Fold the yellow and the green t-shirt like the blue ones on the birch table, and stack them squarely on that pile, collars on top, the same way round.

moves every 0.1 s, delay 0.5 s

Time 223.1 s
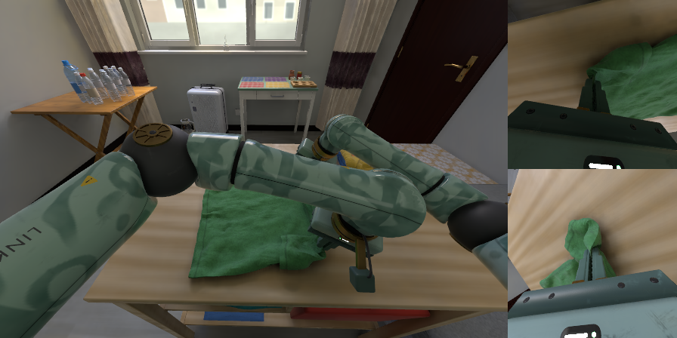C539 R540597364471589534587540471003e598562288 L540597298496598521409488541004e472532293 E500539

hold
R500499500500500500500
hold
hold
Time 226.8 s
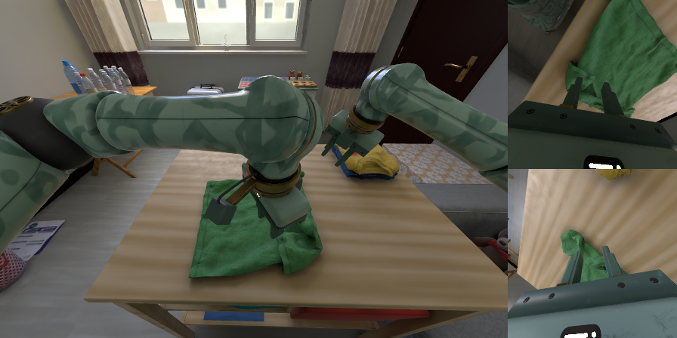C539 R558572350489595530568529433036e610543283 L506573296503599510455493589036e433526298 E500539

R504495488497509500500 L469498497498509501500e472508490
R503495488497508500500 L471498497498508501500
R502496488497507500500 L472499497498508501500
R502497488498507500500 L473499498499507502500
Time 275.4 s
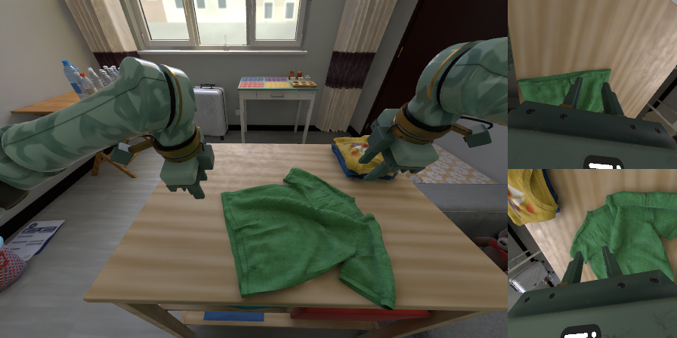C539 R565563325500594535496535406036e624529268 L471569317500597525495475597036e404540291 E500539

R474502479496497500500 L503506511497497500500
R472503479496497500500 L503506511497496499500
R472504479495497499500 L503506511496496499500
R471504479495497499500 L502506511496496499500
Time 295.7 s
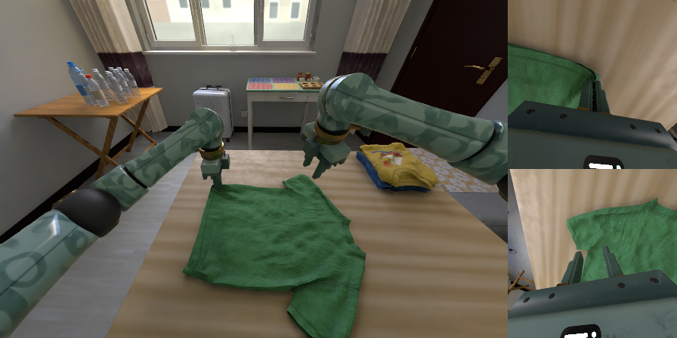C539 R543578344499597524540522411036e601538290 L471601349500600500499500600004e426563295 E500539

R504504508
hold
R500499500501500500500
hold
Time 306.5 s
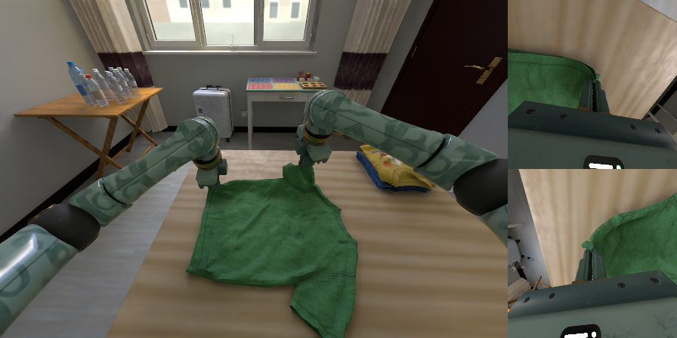C539 R541585358500595531525530408004e594545293 L471597345500596526499474596004e416568291 E500539

R500499473503509502500 L500499493506500500500
R500502473504509500500 L500499493507500500500
R501505474504509500500 L500501493508500500500
R501507474504509500500 L499502493508500500500e496512493
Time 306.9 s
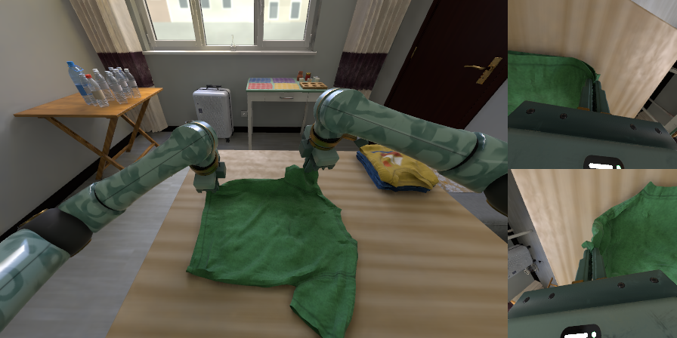C539 R542581348499594535513535407004e601542290 L471595343500594534499466594004e413569289 E500539

R500510475504509500500 L500502493507500500500
R500511477504509500500 L500502493507500500500
R500510479504509500500 L500502494507500501500
R500510481504508500500 L500502494507500501500
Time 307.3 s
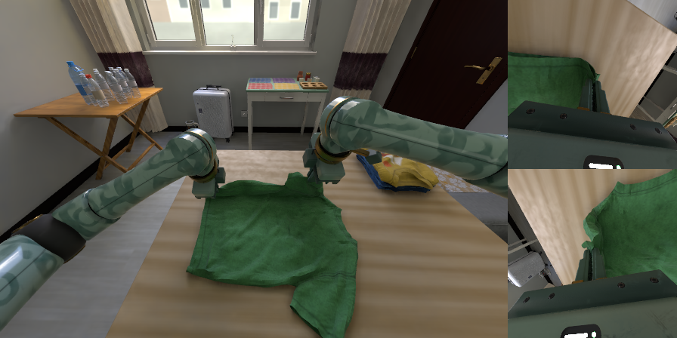C539 R542580337501592540500540408004e606540287 L471595340500590543500457590004e411571287 E500539

R500511483504507499500 L500502494507500500500
R500511485503507499500 L500503494506500499500
R500511486503507498500 L500503495505500500500
R500511488503506498500 L500503495505500500500
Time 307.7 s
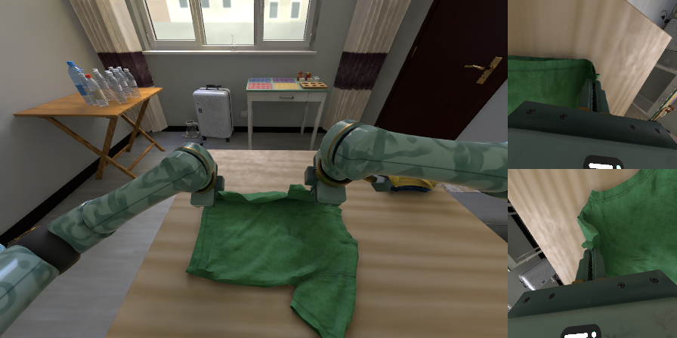C539 R542584327507589545488546412004e608538285 L471596337500585552499448585004e409576284 E500539

R500511489503505499500 L500503495505500500500
R500511490503505499500 L500503495505500500500
R500511491502505499500 L500503496504500500500
R500510493502505499500 L500503497504500500500
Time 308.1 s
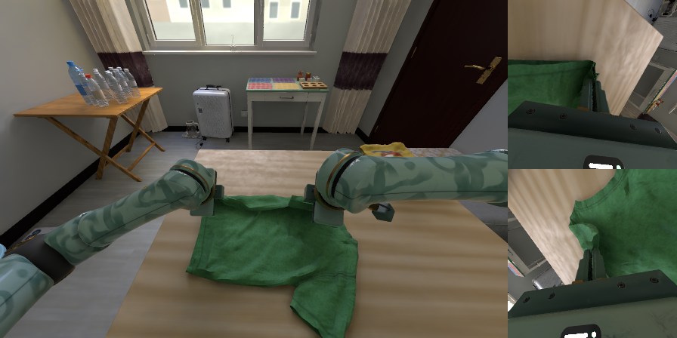C539 R542589319512586549479551416004e607538286 L471597335500580560500440580004e407579281 E500539

R500509494502504499500 L500503497503500500500
R500508494502503499500 L500503497503500500500
R500506495501503499500 L500502498
R500505496501502500500 L500502498502500500500
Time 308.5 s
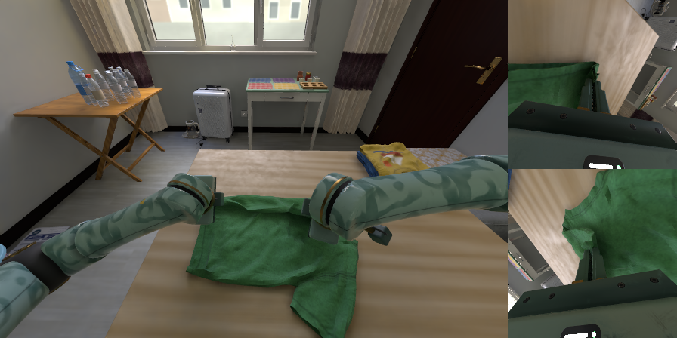C539 R542594314519583552472555421004e602538289 L471599333500575566500434575004e405582278 E500539

R500503498501501500500
hold
L500499499
hold
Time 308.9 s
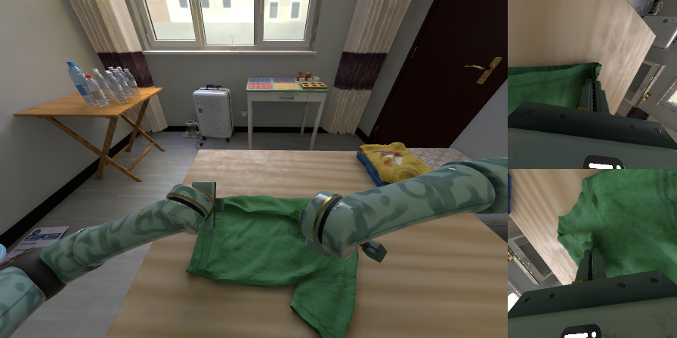C539 R542598312522582553469557424004e600538291 L471600332500572569500431572004e405583277 E500539

R500499500500500500530 L500499499500500500530
hold
hold
hold
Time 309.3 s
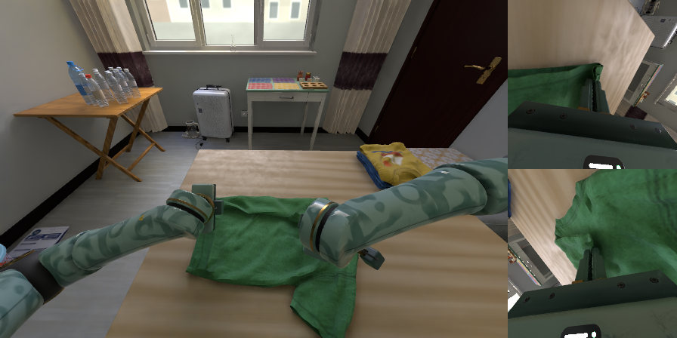C539 R542599311523581553468558425004e599539291 L471601332500571570500430571004e404583276 E500539

hold
hold
hold
hold
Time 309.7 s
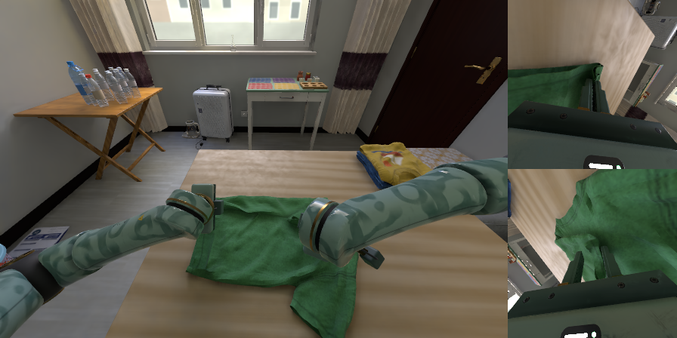C539 R542599311523581553468558425034e599539291 L471601332500571570500430571004e404583276 E500539

hold
R500500498 L500501498
R499500497 L500501497499500500500
R499500496 L500501496498500500500
R498501496 L500501495498500500500
R498501495 L500501494497500500500
R498501493 L500501492497500500500
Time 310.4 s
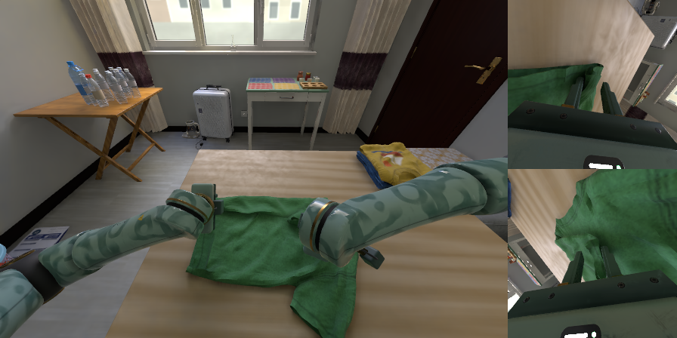C539 R542599311523581553468558425034e599539291 L471600332500571570500430571033e404584276 E500539

R498500492 L500501491496500500500
R497500492 L500500491496500500500
R497500491 L500500490496500500500
R497500490499501500500 L500500490495500500500
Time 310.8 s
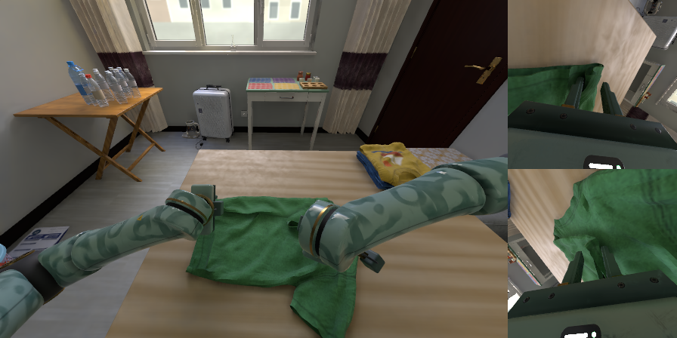C539 R541600310523581553468558425034e598539292 L471600330500573569500431573033e404584276 E500539

R496498489496501502500 L500499488492500500500
R495496488492501504500e506501498 L499497488490500500500
R495494487490502506500 L499494487488500500500
R496493487489502506500 L499492487487499500500
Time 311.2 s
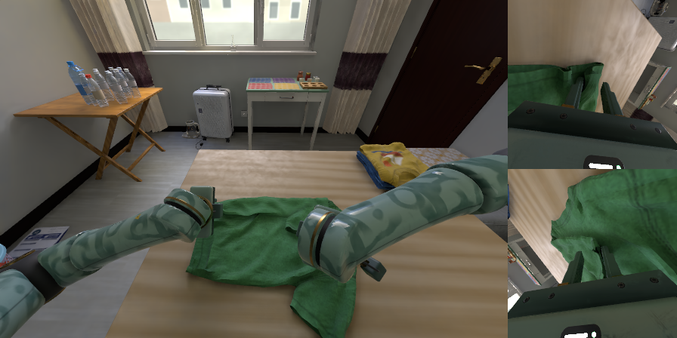C539 R540600307523581553468558425034e596538293 L471601327500576565500435576033e405584276 E500539

R496491487489502506500 L498491487487499500500
R496491486489503506500 L498490487487500500500
R496490486489504506500 L498489488486500500500
R496489487490504506500 L498488489486500500500
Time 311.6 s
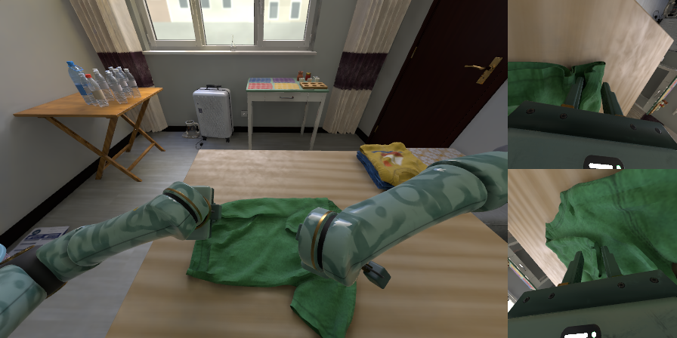C539 R539599302521586546465551422034e595536293 L471600322500583556500444583034e405582278 E500539

R496488487490504505500 L498488489487500500500
R497488488490504505500 L498487489488500500500
R497488488491504505500 L497486491488500500500
R498488489492504505500 L496486492489500500500
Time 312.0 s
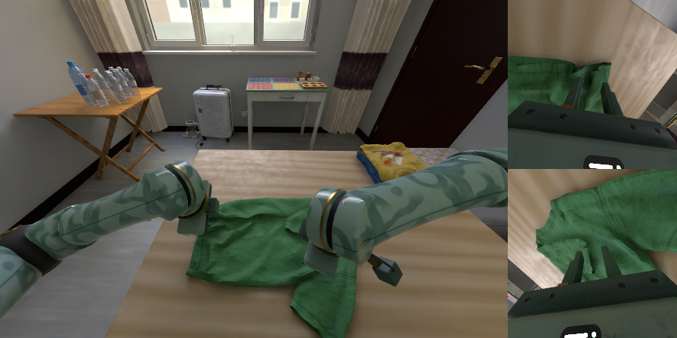C539 R537595297515594532458535416034e599535291 L470596317500592539499461592034e404573283 E500539

R498487490492504504500 L496487492490500500500
R498488491493503504500 L497487493491500500500
R498489492494502503500 L498488494492501500500
R499490493495502503500 L498489495493500500500
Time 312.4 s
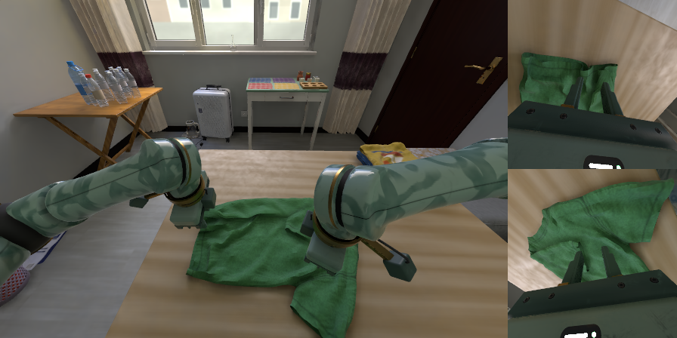C539 R536591292509598517451519415034e602532289 L469591312500598522499478598034e403562286 E500539

R499492494495502502500 L497491496495500500500e497486500
R499493495496502502500 L498492496496500500500
hold
L500498499499500500500
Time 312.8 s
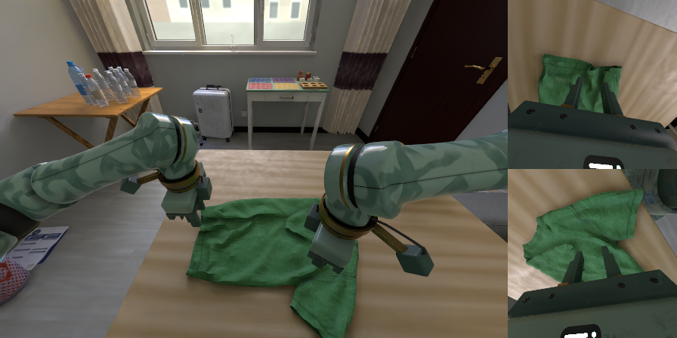C539 R535585288503600506445506416034e605529287 L467585309500600506500494600034e401553288 E500539

R500500499
hold
hold
hold
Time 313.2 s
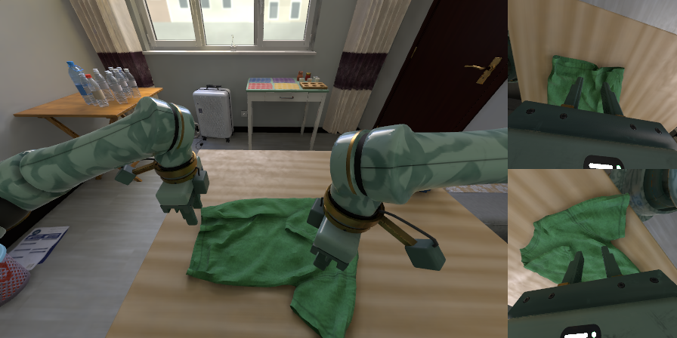C539 R534583286500600500443500418034e606528286 L467583308500600501500499600034e401549288 E500539

L501501502
L501502504
L502504507
L503505509
L504506512
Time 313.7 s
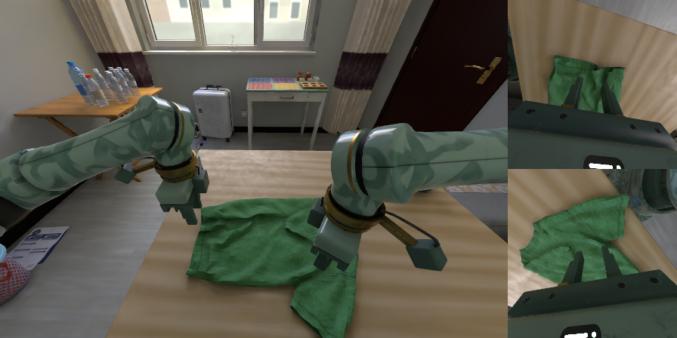C539 R534583286500600500443500418034e606528286 L467582308500600500499500600034e401548288 E500539

L505507513
L505509515
L505511516
L505513516
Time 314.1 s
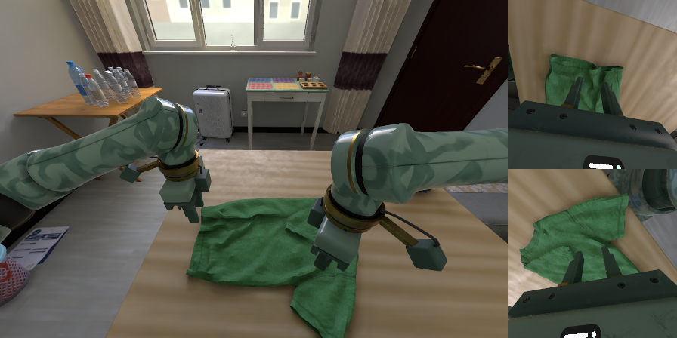C539 R534583286500600500443500418034e606528286 L467584311500600500499500600034e402550289 E500539

L505513516
L505513516e512516502
L504514516e513517501
L504515516500500500500
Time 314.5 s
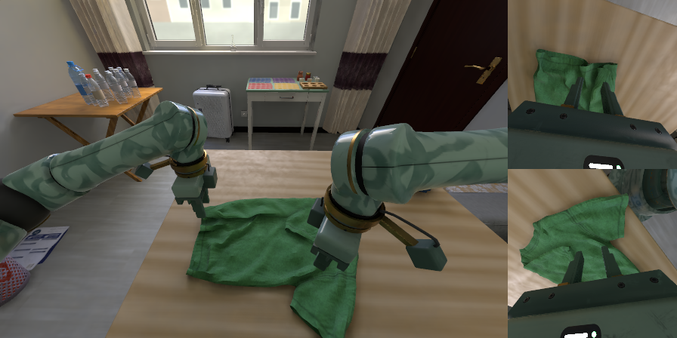C539 R534583286500600500443500418034e606528286 L469587316500600500499500600034e405552290 E500539

L504514515
L503514512
L502514509
L501513505
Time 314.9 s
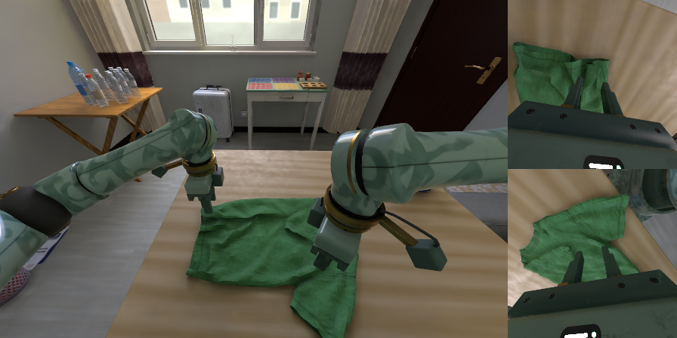C539 R534583286500600500443500418034e606528286 L471593323500600500500500600034e410558291 E500539

L501512502
L501509500
L501506500
L501503501
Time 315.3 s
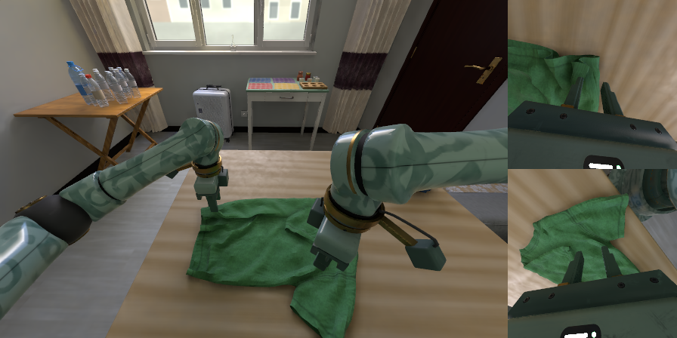C539 R534583286500600500443500418034e606528286 L473600329500600499499501600034e414564292 E500539

L500502502
L500502504
L501501506
L501501508
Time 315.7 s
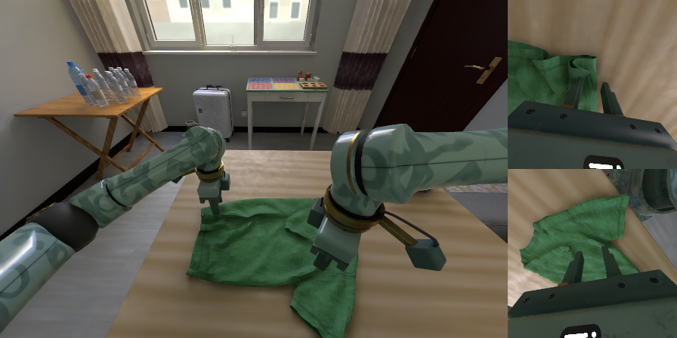C539 R534583286500600500443500418034e606528286 L473604331500600500500500600034e416568291 E500539

L501501509
L501501510
L501501511e509505501
L501501511
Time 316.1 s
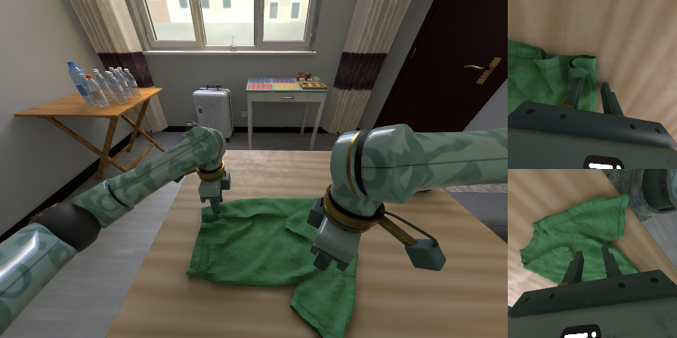C539 R534583286500600500443500418034e606528286 L473605332500600499500501600034e417568291 E500539

L501502509
L500501508
L500501507
L500502507
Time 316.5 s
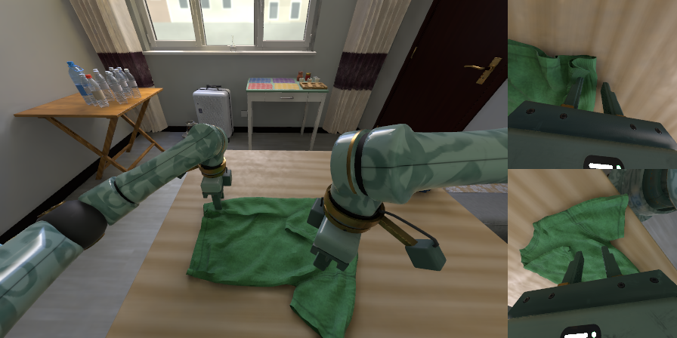C539 R534583286500600500443500418034e606528286 L474604336500600499500501600034e419568292 E500539

L501501505
hold
hold
hold
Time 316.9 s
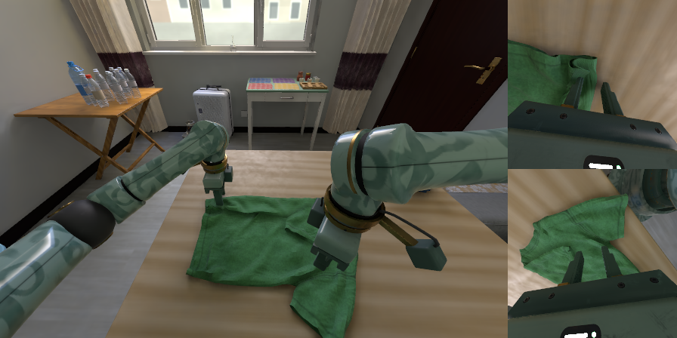C539 R534583286500600500443500418034e606528286 L474604339500600499500501600034e423568293 E500539

hold
L500495500
L500489500
L500484499
L499481498
L499479496
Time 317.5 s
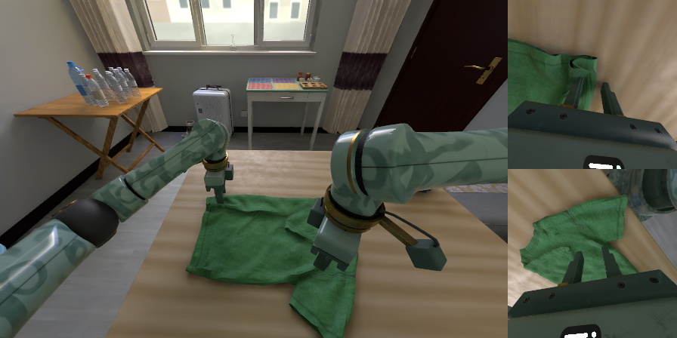C539 R534583286500600500443500418034e606528286 L474604341500600500500500600034e424568293 E500539

L498479493
L498480488
L496482483
L495485480
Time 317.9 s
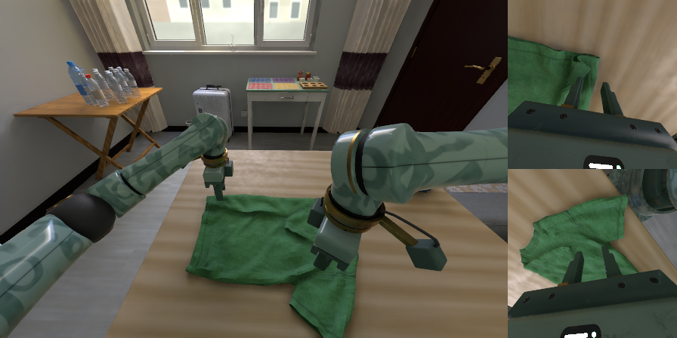C539 R534583286500600500443500418034e606528286 L474600341500600500500500600034e423565294 E500539

L494489478
L493493476e483496495
L493497474
L493499474
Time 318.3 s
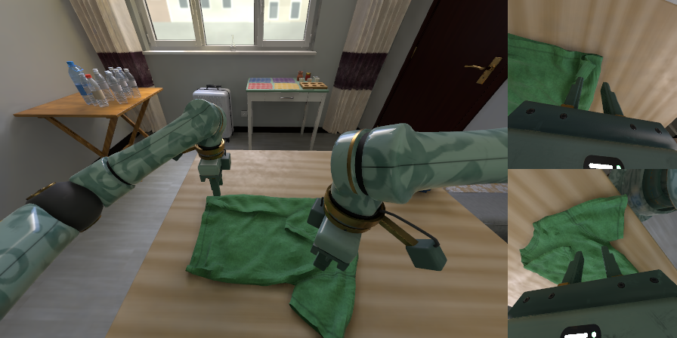C539 R534583286500600500443500418034e606528286 L474592337500600500499500600034e420559295 E500539

L493500475
L493500477
L493500478
L494499480
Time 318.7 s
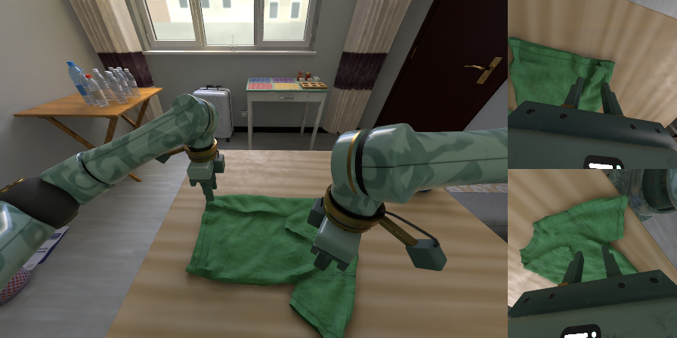C539 R534583286500600500443500418034e606528286 L471588328500600501500499600034e413555293 E500539

L494499481
L495499483
L495500485
L497500491e496503497
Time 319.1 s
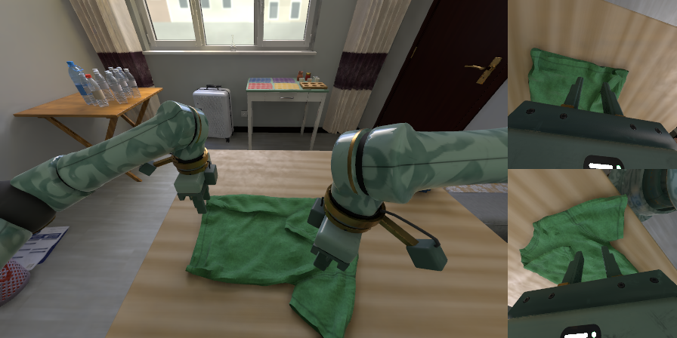C539 R534583286500600500443500418034e606528286 L468588317500600500500500600034e404553290 E500539

hold
hold
hold
B499500500
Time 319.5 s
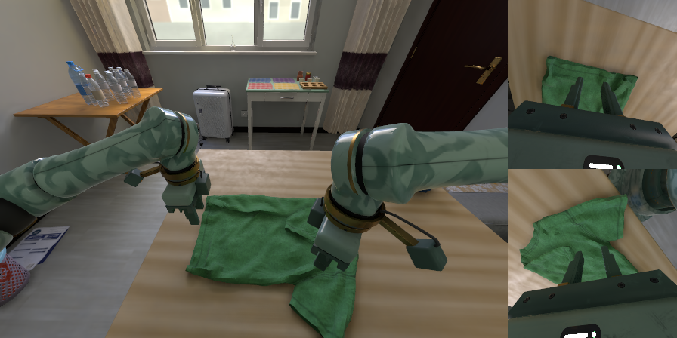C539 R534583286500600500443500418034e606528286 L466587311500600500499500600034e401552288 E500539

B490498500
B476496500
B462493499
B457492499
B461493500
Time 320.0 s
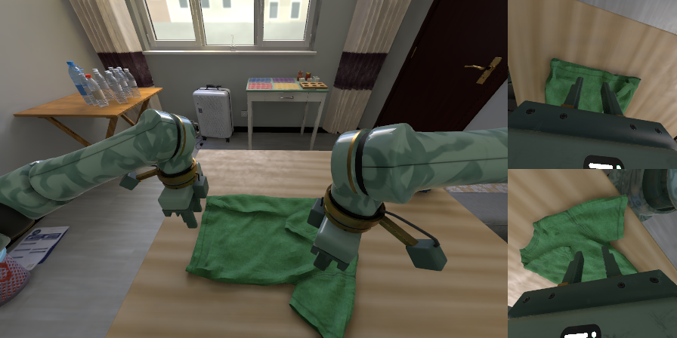C539 R534583286500600500443500418034e606528286 L465588309500600500500500600034e400553287 E500539

B475496500
hold
hold
hold
